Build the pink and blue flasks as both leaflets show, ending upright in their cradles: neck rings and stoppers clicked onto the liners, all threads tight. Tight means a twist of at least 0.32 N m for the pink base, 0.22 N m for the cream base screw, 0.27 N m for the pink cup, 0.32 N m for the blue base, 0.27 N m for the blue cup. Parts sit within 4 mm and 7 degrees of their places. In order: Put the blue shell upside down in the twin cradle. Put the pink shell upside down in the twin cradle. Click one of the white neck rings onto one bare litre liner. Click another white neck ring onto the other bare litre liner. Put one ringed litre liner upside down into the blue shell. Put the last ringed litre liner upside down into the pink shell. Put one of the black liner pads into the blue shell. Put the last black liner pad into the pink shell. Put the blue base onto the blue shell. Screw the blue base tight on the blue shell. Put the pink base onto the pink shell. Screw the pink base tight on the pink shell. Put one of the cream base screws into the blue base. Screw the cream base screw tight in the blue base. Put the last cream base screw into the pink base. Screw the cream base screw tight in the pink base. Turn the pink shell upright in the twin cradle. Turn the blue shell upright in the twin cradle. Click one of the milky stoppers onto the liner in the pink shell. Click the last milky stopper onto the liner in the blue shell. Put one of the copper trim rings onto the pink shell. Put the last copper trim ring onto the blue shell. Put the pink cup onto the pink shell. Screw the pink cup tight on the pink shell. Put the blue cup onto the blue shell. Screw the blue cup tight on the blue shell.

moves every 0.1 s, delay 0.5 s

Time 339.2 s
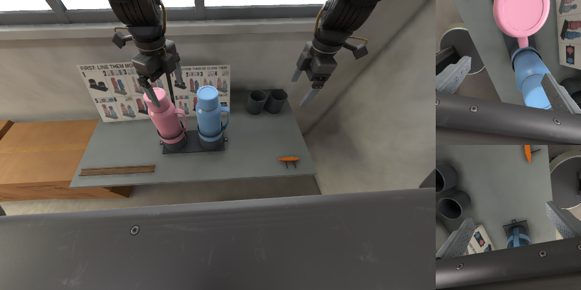C561 R567588349500600500499500400110e610502307 L460583342500600501546499589110e414490303

hold
hold
hold
hold
hold
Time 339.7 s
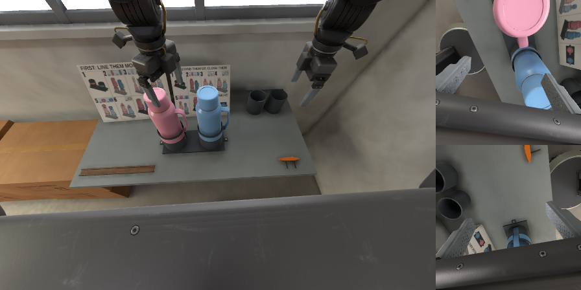C561 R567589349500600500499500400110e610502307 L460583342500600501546500589110e414490303

hold
hold
hold
hold
hold
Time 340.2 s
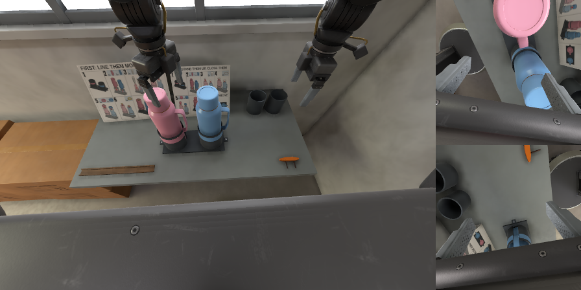C561 R567589349500600500499500400110e610502307 L460583342500600501546499589110e414490303

done
